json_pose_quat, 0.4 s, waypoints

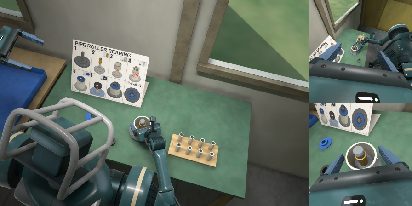R 476 -117 88, 67 51 -54, 60 -80 -1, 104. L 370 264 563, 15 -91 -40, -99 -13 -8, 110. Base. Camera -162 -266 1262, 55 9 -83, 26 -96 7
{"right": {"position": [0.476, -0.117, 0.088], "rotation": [0.154, -0.833, -0.275, -0.454], "gripper": 0.104}, "left": {"position": [0.370, 0.264, 0.563], "rotation": [0.338, 0.614, -0.568, 0.432], "gripper": 0.110}, "base": [0.000, 0.000, 0.000]}

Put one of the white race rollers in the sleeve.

{"right": {"position": [0.444, -0.171, 0.124], "rotation": [0.124, -0.849, -0.225, -0.461], "gripper": 0.053}}
